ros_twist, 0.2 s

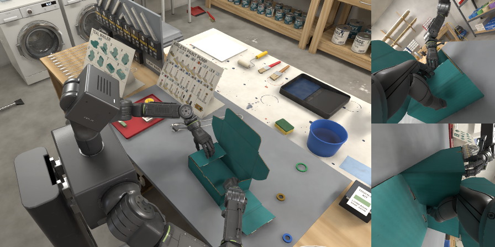R 543 -102 21, 63 0 -78, -1 100 0, 0, tips 13 33 103, 17 43 106, 3 42 104, -10 40 102, -23 39 92. L 507 101 85, 4 -34 -94, -8 94 -34, 65, tips 12 -1 104, 18 -77 106, 3 -78 105, -10 -78 102, -23 -77 91. Base. Camera 9 -597 1089, 36 62 -69, 86 -51 0

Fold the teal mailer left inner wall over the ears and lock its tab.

right_twist: {linear: {x: 0.000, y: 0.000, z: 0.000}, angular: {x: 0.00, y: 0.00, z: 0.00}}
right_gripper: {position: 0.000}
right_thumb: {thumb_x: 0.000, thumb_y: 0.000, thumb_z: 0.000}
right_index: {index_x: 0.000, index_y: 0.000, index_z: 0.000}
right_middle: {middle_x: 0.000, middle_y: 0.000, middle_z: 0.000}
right_ring: {ring_x: 0.000, ring_y: 0.000, ring_z: 0.000}
right_little: {little_x: 0.000, little_y: 0.000, little_z: 0.000}
left_twist: {linear: {x: 0.006, y: -0.012, z: -0.034}, angular: {x: 0.07, y: 0.02, z: -0.05}}
left_gripper: {position: 0.065}
left_thumb: {thumb_x: 0.000, thumb_y: 0.000, thumb_z: 0.000}
left_index: {index_x: 0.000, index_y: 0.000, index_z: 0.000}
left_middle: {middle_x: 0.000, middle_y: 0.000, middle_z: 0.000}
left_ring: {ring_x: 0.000, ring_y: 0.000, ring_z: 0.000}
left_little: {little_x: 0.000, little_y: 0.000, little_z: 0.000}
cmd_vel: {linear: {x: 0.000, y: 0.000}, angular: {z: 0.00}}
